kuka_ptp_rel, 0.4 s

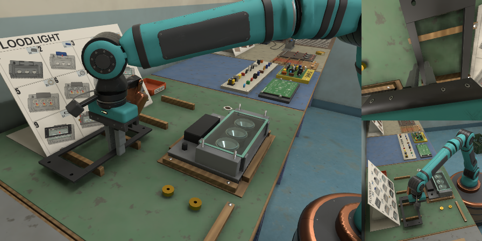R joints -54 26 77 0 76 125, 567 685 36, 0 0 -100, 95 31 0, 15. Camera 86 911 388, 66 -59 -47, -65 -76 4

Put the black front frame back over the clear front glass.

PTP_REL {A1 0.00, A2 -2.41, A3 -1.65, A4 0.00, A5 4.04, A6 0.00}
GRIP(0.0)
